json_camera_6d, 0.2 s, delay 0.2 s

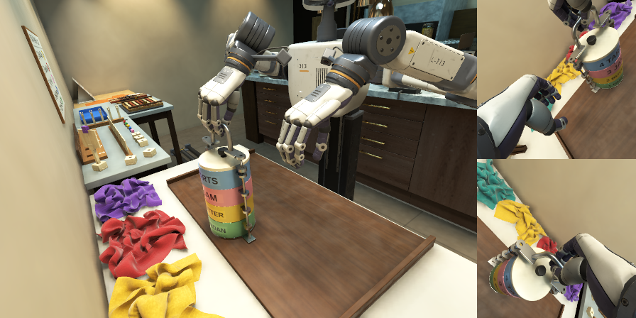R -40 -68 594, -6 83 55, -71 35 -61, 0, tips 15 45 122, 22 53 124, 4 51 124, -12 53 121, -28 51 109. L 127 -6 491, 7 91 42, 97 -15 16, 36, tips 15 -21 124, 22 -72 125, 4 -72 125, -12 -73 122, -28 -74 110. Base. Camera 488, -10 -90 -43
{"right": {"position": [-0.040, -0.068, 0.594], "rotation": [0.699, 0.428, -0.573, -0.712, 0.351, -0.608], "gripper": 0.000, "thumb": [0.015, 0.045, 0.122], "index": [0.022, 0.053, 0.124], "middle": [0.004, 0.051, 0.124], "ring": [-0.012, 0.053, 0.121], "little": [-0.028, 0.051, 0.109]}, "left": {"position": [0.127, -0.006, 0.491], "rotation": [-0.211, -0.396, 0.894, 0.975, -0.153, 0.162], "gripper": 0.036, "thumb": [0.015, -0.021, 0.124], "index": [0.022, -0.072, 0.125], "middle": [0.004, -0.072, 0.125], "ring": [-0.012, -0.073, 0.122], "little": [-0.028, -0.074, 0.110]}, "base": [0.000, 0.000, 0.000]}

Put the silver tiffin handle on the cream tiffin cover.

{"right": {"position": [-0.040, -0.065, 0.596], "rotation": [0.698, 0.439, -0.565, -0.712, 0.352, -0.607], "gripper": 0.000, "thumb": [0.017, 0.057, 0.116], "index": [0.020, 0.045, 0.122], "middle": [0.005, 0.049, 0.123], "ring": [-0.012, 0.052, 0.120], "little": [-0.027, 0.051, 0.109]}, "left": {"position": [0.127, -0.007, 0.491], "rotation": [-0.211, -0.396, 0.894, 0.975, -0.153, 0.162], "gripper": 0.037, "thumb": [0.015, -0.020, 0.124], "index": [0.022, -0.072, 0.125], "middle": [0.004, -0.072, 0.125], "ring": [-0.012, -0.073, 0.122], "little": [-0.028, -0.074, 0.110]}, "base": [0.000, 0.000, 0.000]}
